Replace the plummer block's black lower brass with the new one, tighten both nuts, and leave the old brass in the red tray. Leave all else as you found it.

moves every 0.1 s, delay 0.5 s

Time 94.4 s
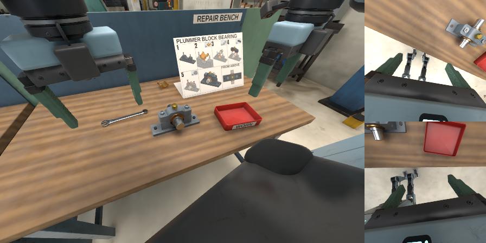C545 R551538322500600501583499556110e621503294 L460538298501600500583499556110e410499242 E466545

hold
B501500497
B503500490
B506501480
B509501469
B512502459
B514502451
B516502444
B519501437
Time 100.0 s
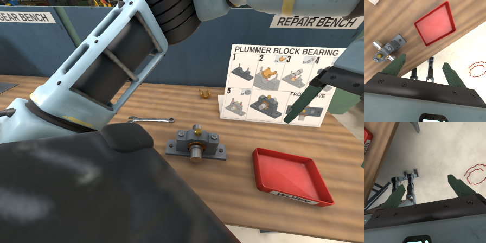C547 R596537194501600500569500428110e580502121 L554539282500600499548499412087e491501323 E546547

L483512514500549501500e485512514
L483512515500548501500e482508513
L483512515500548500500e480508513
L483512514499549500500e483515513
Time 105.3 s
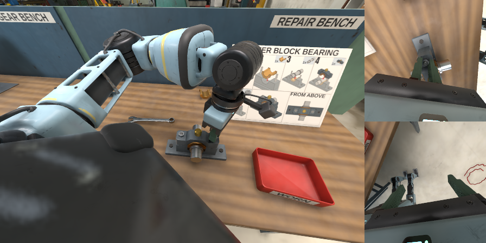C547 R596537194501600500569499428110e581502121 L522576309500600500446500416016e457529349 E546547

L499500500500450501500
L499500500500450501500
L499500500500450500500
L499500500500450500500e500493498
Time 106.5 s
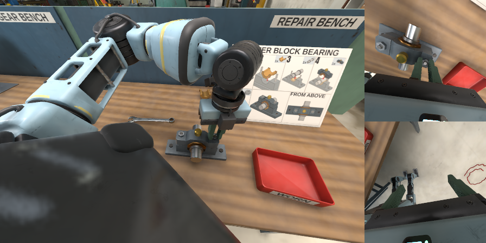C547 R596537194501600500569500428110e580502121 L522575309500600500599500515016e456521347 E546547

L500500500500504500500
L500500500500523500500
L500500500500542500500
L500501501500551500500
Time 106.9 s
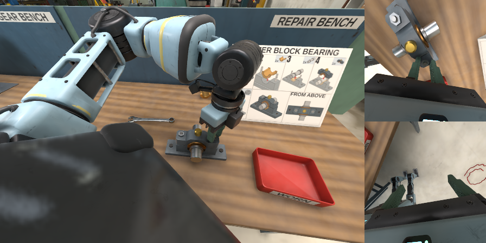C547 R596537194501600500569499428110e580502121 L522575309500600500576500565025e455517346 E546547

L500502502500553500500e500507502
L500502501500553500500
L500501500500554500500
L500501501501553500500e502506501
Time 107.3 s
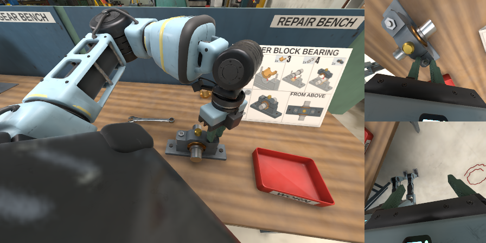C547 R596537194501600500569500428110e580502121 L522575309500600500589500545025e456518347 E546547

L500502502501553500500
L500501501500553500500
L500501500500553500500e500504501
L500500500500553500500
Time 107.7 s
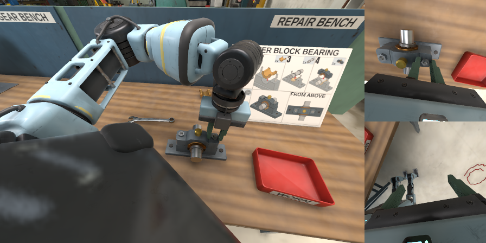C547 R596537194501600500569499428110e580502121 L522575308500600499595500468025e456522348 E546547

L500500499500553500500
L500500500500553500500
L500500500500553500500e501503500
L500500500500553500500
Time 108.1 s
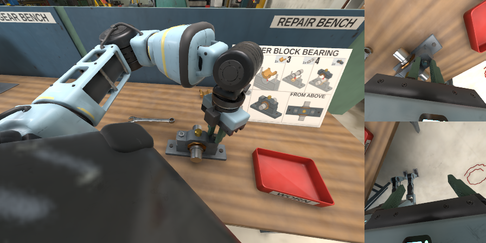C547 R596537194501600500569499428110e581502121 L522576309500600500542500409025e457525348 E546547

L500500500500553500500
L501500500500553500500
L500500500500553500500e502505500
L499501501500553500500
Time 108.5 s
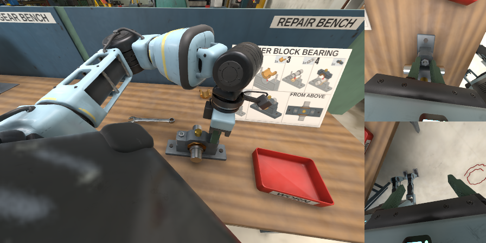C547 R596538194501600500569499428110e581502121 L522576309500600500464500407025e457528348 E546547

L499501501500553500500e501505500
L500501501500553500500
L501501500500553500500e500504501
L500502501500553500500
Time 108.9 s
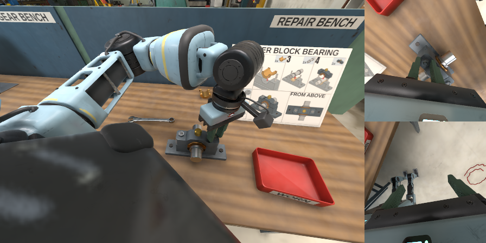C547 R596537194501600500569500428110e580502121 L523575309500600500408500462025e458530349 E546547

L500502501500553500500
L500501501500552500500e501503500
L500500500500549499500
L500500500500531499500
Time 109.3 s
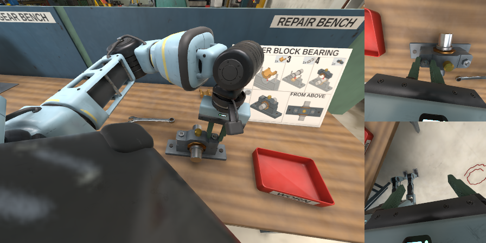C547 R596537194501600500569499428110e581502121 L522575309500600500409500540025e458532349 E546547

L500500500500511500500
hold
L500500500500499500487
hold
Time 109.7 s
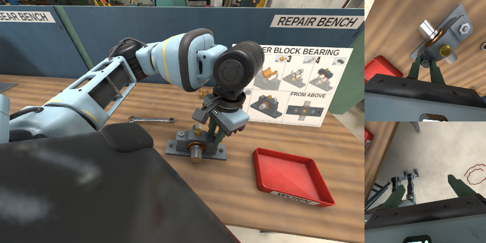C547 R596537194501600500569499428110e580502121 L522575309500600500465500594025e459534349 E546547

hold
hold
hold
L500500499500500500494
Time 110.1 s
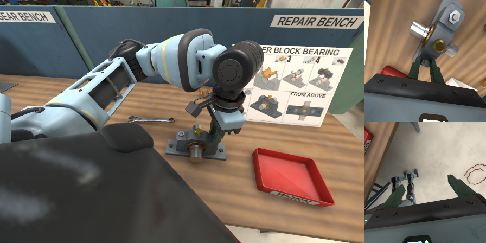C547 R596537194501600500569499428110e580502121 L522575309500600500483500598025e459535349 E546547

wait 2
L500500499500478500500
L500500499500456500500e498493500
L500500499500448500500
L500500500500447500500
L500500500500447500500
L500500500500447500500e498493500
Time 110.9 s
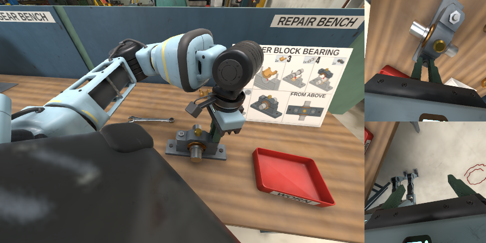C547 R596537194501600500569499428110e580502121 L522575309500600500482500598016e459535349 E546547

L500500500500447500500
L500500500500447500500
L500500500500447500500
L500500500500447500500e499495500
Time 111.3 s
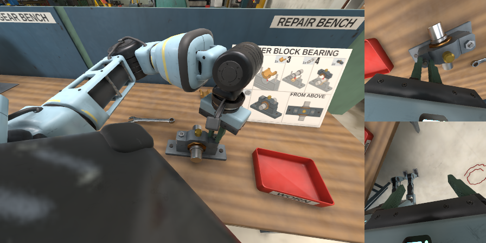C547 R596538194501600500569499428110e581502121 L522576309500600500421500561016e458533349 E546547

L500500500500447500500
L500500500500447500500e499494499
L500500500500447500500
L500500500500447500500e499493499
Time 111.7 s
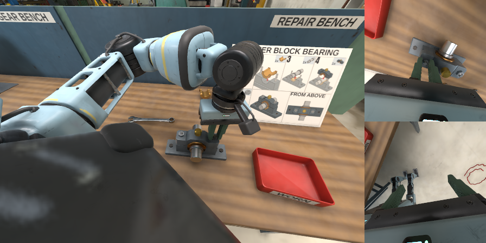C547 R596537194501600500569499428110e580502121 L522576309500600500401500486016e458531349 E546547

L500500500500448500500
L500500500500448500500
L500500500500447500500e498492499
L500500500500447500500
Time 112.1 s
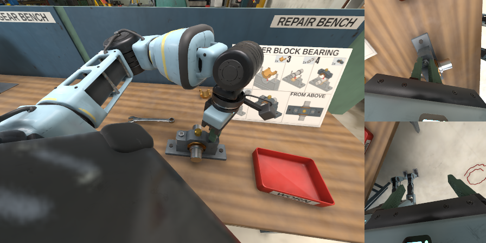C547 R596537194501600500569499428110e580502121 L522575309500600500442500419016e457528348 E546547

L500500500500447500500
L500500500500447500500
L500500500500447500500e500493498
L500500500500448500500
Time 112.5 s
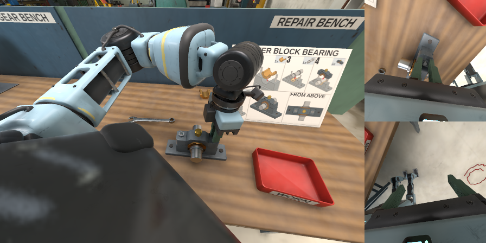C547 R596537194501600500569499428110e581502121 L523576309500600500518500402016e457527348 E546547

L500500500500448500500
L500500500500447500500e499492498
L500500500501447500500
L500500500501451500510
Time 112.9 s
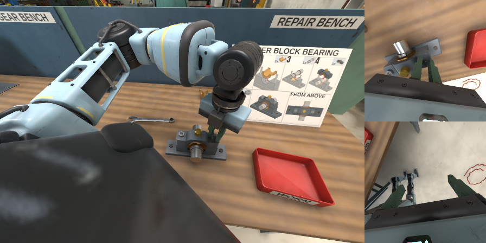C547 R596537194501600500569499428110e581502121 L523576309500600500584500445016e457524348 E546547

L500500500500470500508
L500500500500489500500
hold
L500500500500504500500
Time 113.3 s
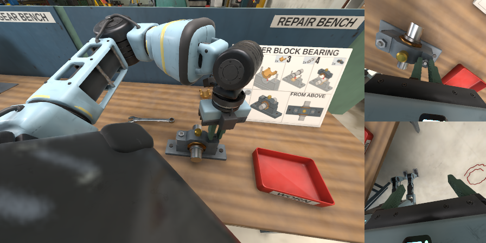C547 R596537194501600500569499428110e580502121 L523575309500600499598500522016e456520347 E546547

L500500500500523500500e500500500
L500500500500543500500
L500500500500551500500
L500501501500553500500e500507502
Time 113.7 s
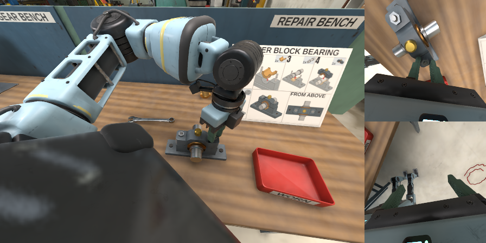C547 R596537194501600500569499428110e580502121 L522575309500600500577500564024e456519347 E546547

L500501501500553500500
L500500500500553500500
L500500500500553500500e501506501
L500501500500553500500
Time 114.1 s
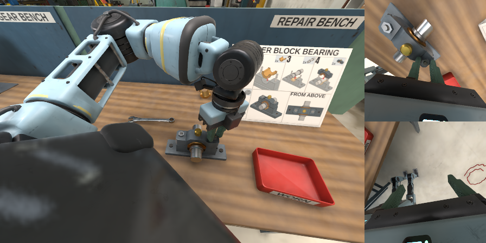C547 R596537194501600500569499428110e580502121 L523575309500600500594500535024e456520347 E546547

L500501500500553500500
L500500500500553500500e500504501
L500500500500552500500
L500499500500552500500
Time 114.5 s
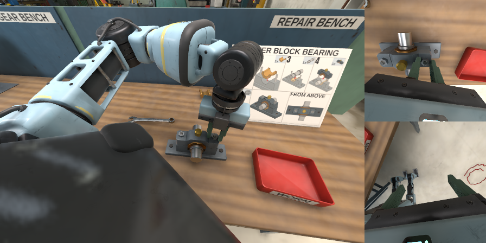C547 R596537194501600500569499428110e581502121 L523575309500600500590500457024e457523348 E546547

L500500500500553500500e502504500
L500501500500553500500
L500500500500553500500
L500500500500553500500
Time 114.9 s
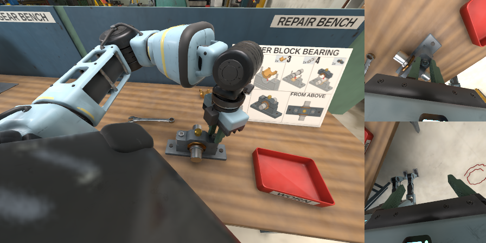C547 R596537194501600500569499428110e580502121 L522575309500600500531500405024e457526348 E546547

L500500500500553500500e502504500
L500500500500553500500
L500500500500553500500
L500501500500553500500e502505500
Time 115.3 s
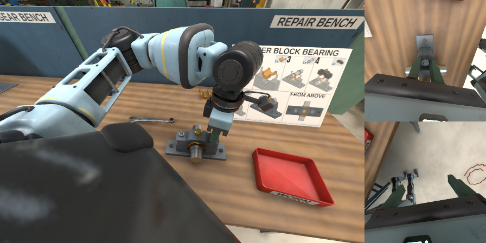C547 R596537194501600500569499428110e581502121 L522576309500600500454500411024e457528348 E546547

L500501500500553500500
L500500500500553500500e501502500
L500500501500552500500
L500500501500552500500
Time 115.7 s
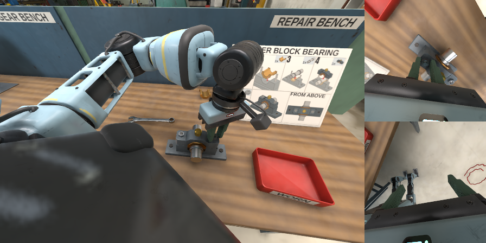C547 R596537194501600500569500428110e581502121 L522575309500600500404500472024e458531349 E546547

L500500500500553499500e501506500
L500500500500550499500
L500500500500531500500
hold
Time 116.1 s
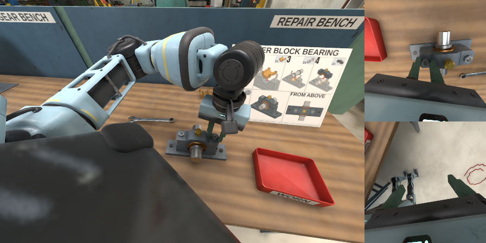C547 R596537194501600500569499428110e580502121 L522575309500600500414500550024e459532349 E546547

hold
L500500500500500500488
hold
hold
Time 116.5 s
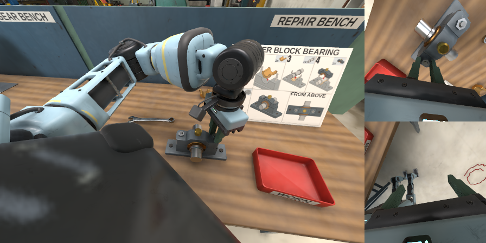C547 R596537194501600500569499428110e580502121 L522575309500600500474500597024e459535349 E546547

hold
hold
L500500499500500500494
hold
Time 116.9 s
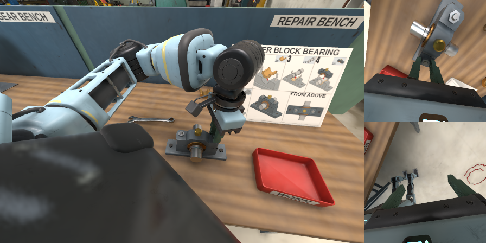C547 R596537194501600500569499428110e580502121 L522575309500600500483500599018e459535349 E546547

hold
L500500499500477500500e499496500
L500500499500455500500
L500500499500448500500e498493500
L500500499499447500500
L500500499499446500500
L500500499500446500500e499496500
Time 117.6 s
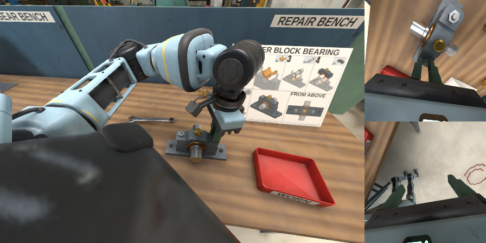C547 R596537194501600500569499428110e580502121 L522575309500600500478500598016e459535349 E546547

L500500499500447500500
L500500499500447500500e498493500
L500500499500446500500
L500500499500446500500
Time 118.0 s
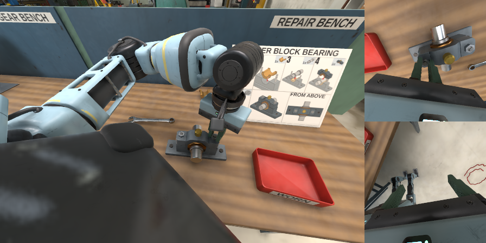C547 R596538194501600500569499428110e581502121 L523576309500600500416500554016e458533349 E546547

L500500499500447500500e499495500
L500500499500446500500
L500500499500446500500e499493499
L500500499500447500500
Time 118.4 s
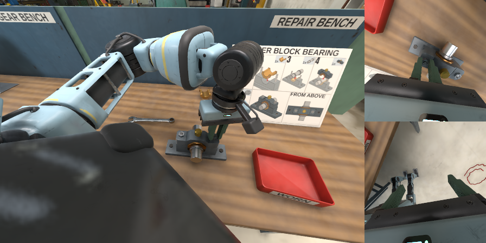C547 R596537194501600500569499428110e581502121 L522575309500600500403500477016e458531349 E546547

L500500500500447500500
L500500500500448500500e498492499
L501500500500447500500
L500500500500447500500
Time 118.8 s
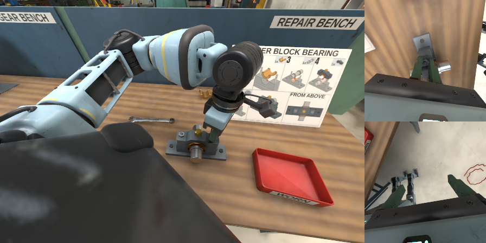C547 R596538194501600500569499428110e581502121 L522576309500600500450500413016e458529349 E546547

L500500500500447500500
L500500500500447500500e498493499
L500500500500447500500
L500500500500447500500
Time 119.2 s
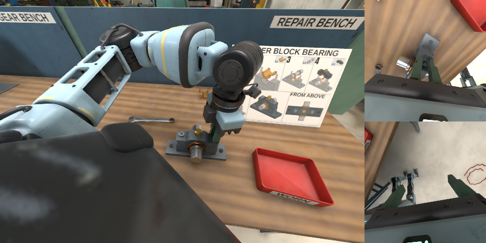C547 R596538194501600500569499428110e581502121 L522575309500600500528500404016e457526348 E546547

L500500500500447500500e498490498
L500500500501447500500
L500500501501448500500
L500500501500451500510
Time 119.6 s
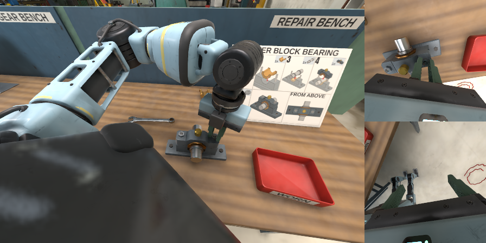C547 R596537194501600500569499428110e581502121 L522575309500600500589500454016e456523348 E546547

L500500501500469500508
L500500500500489500500
hold
L500500500500504500500
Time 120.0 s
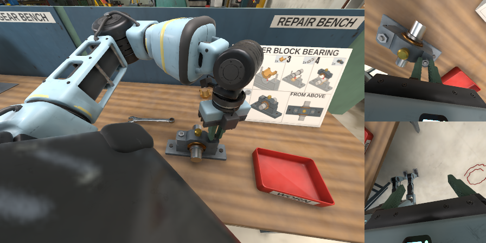C547 R596537194501600500569499428110e581502121 L523575309500600500595500532016e456520347 E546547

L500500500500523500500e500500500
L500500500500543500500
L500500500500551500500
L500500500500552500500e500507502
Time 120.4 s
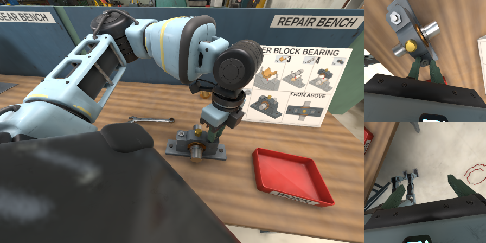C547 R596537194501600500569499428110e581502121 L523575309500600500576500565024e456519347 E546547

L500500500500553500500
L500500500500553500500
L500500500500553500500e501505501
L500500500500553500500
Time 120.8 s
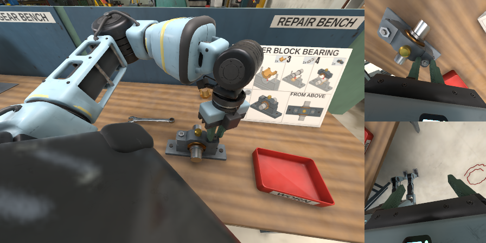C547 R596537194501600500569499428110e581502121 L523575309500600500596500526024e456519347 E546547

L500501500500553500500
L500501500500553500500e500505501
L500500500500553500500
L500499499500553500500
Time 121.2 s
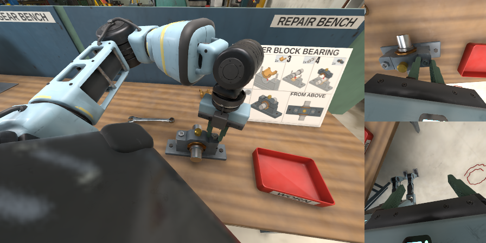C547 R596537194501600500569499428110e580502121 L522575309500600500586500449024e456523348 E546547

L500500500500553500500e501506501
L500500500500553500500
L500500500500552500500
L500500500500553500500e502504500
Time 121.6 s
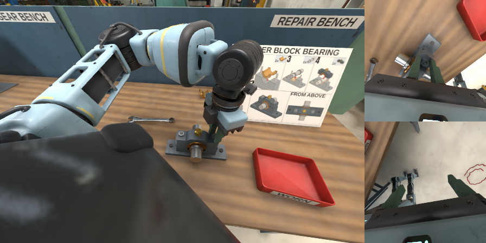C547 R596537194501600500569499428110e580502121 L522575309500600500522500403024e457525348 E546547

L501500500500553500500
L501500500500553500500
L500501500500553500500e502505500
L500500500500552500500
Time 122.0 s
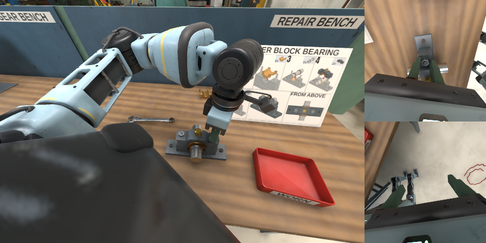C547 R596537194501600500569499428110e580502121 L522575309500600500445500416024e457528348 E546547

L499500500500552500500
L500500500500553500500e501503500
L500500500500553500500
L500500500500553500500
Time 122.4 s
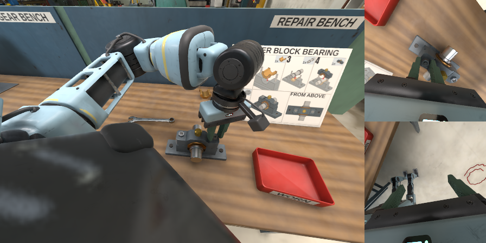C547 R596537194501600500569499428110e581502121 L523575309500600500402500482024e458531349 E546547

L500500500500553500500e500505501
L500500500500549499500
L500500500500531500500
L500500500
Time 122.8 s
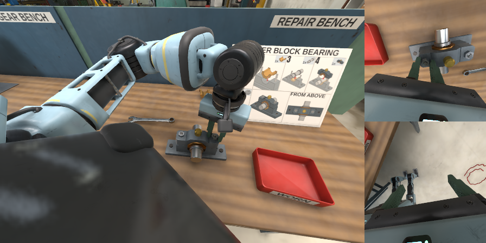C547 R596537194501600500569499428110e581502121 L523575309500600500418500558024e459533349 E546547

hold
L500500500500500500488
hold
hold
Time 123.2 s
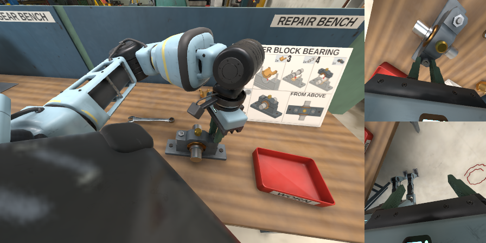C547 R596537194501600500569499428110e580502121 L522575309500600500479500598024e459535349 E546547

hold
hold
L500500499500500500494
hold
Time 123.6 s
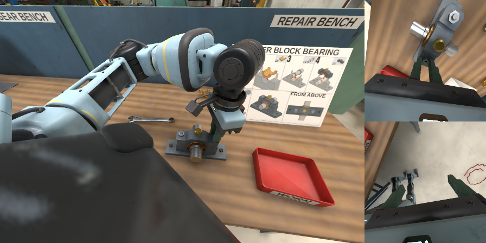C547 R596537194501600500569499428110e580502121 L522575309500600500483500599017e459535349 E546547

hold
L500500499500477500500e499496500
L500500499500455500500
L500500499500448499500
L500500499500447499500e497493500
L500500499500446500500
L500500499499446500500
